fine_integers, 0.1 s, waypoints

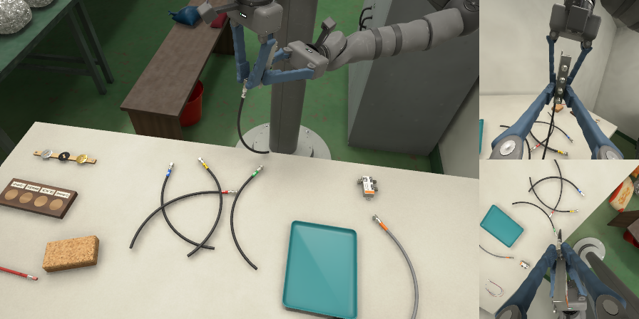R 662 -75 297, 8 -7 -99, -65 -76 0, 10. L 630 -48 289, 74 -62 25, -65 -75 7, 16. Camera 1228 13 753, -61 -13 -78, -16 99 -4
66195,-7524,29731,29110,-10691,1552,1002,62966,-4758,28912,15535,-5038,19487,1642

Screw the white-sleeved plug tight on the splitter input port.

66297,-7584,29690,29071,-10774,1412,711,62414,-5471,28742,14406,-13544,25553,44
